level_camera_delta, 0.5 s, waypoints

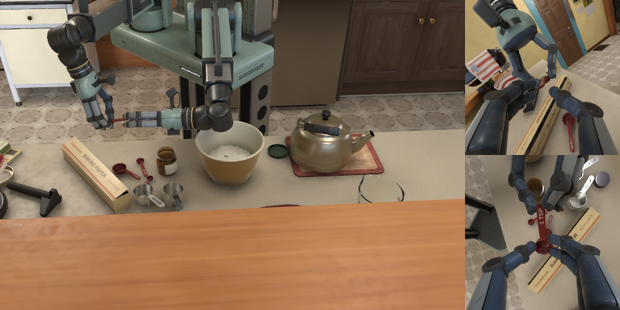R -333 723 1078, 31 95 -5, -15 0 -99, 18, tips 0 -18 145, 12 17 146, -12 18 146. L -266 715 1066, -98 13 12, 18 59 79, 20, tips 0 19 145, 12 -18 147, -12 -18 147. Camera 895, 1 61 79, 100 -1 0

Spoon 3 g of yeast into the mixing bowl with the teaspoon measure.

R500500500500500500485t500507498i500495498m500496499 L493502500500500500494t500496500i500505500m500506500
